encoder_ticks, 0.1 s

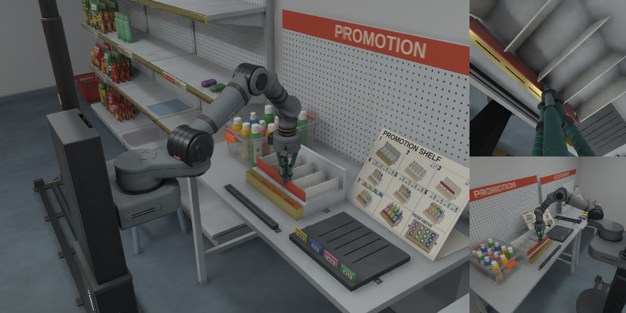R joints 30 -45 57 81 -9 48 -90, 624 52 72, 1 4 -100, 100 0 1, 7. Torso joints 811. Base. Camera -263 -1160 944, 43 78 -45, 86 -51 -5
2385,1536,2692,2972,1945,2594,1026,7,811,0,0,2048

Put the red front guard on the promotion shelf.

2383,1537,2697,2972,1938,2589,1034,0,811,0,0,2048
